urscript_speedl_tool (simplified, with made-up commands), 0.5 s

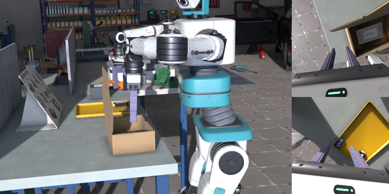R -145 408 2023, 0 100 -1, -64 0 77, 75. L -60 393 1392, -6 100 0, -3 0 100, 40. Base. Camera 1355, -1 22 97, 100 4 0

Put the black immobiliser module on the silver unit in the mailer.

right: speedl(in_tool([-0.115, 0.212, 0.025, 0.01, 0.00, 0.53]), a=5)
right: rq_move(105)
left: speedl(in_tool([0.000, 0.000, 0.000, 0.00, 0.00, 0.00]), a=5)
left: rq_move(175)
set_base([0.000, 0.000, 0.000])
